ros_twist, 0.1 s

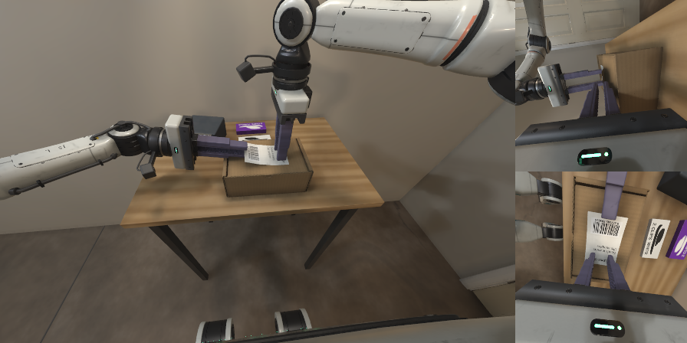R 492 -103 95, 1 0 -100, 100 -2 1, 29. L 493 -4 106, -2 -98 -18, 0 18 -98, 13. Base. Head -6 47. Camera 149 -8 385, 68 -7 -73, -10 -99 0

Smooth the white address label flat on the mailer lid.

right_twist: {linear: {x: 0.000, y: 0.000, z: 0.000}, angular: {x: 0.00, y: 0.00, z: 0.00}}
right_gripper: {position: 0.030}
left_twist: {linear: {x: 0.003, y: 0.122, z: 0.033}, angular: {x: 0.00, y: 0.00, z: 0.00}}
left_gripper: {position: 0.013}
cmd_vel: {linear: {x: 0.000, y: 0.000}, angular: {z: 0.00}}
head: {pan: 0.00, tilt: 0.00}
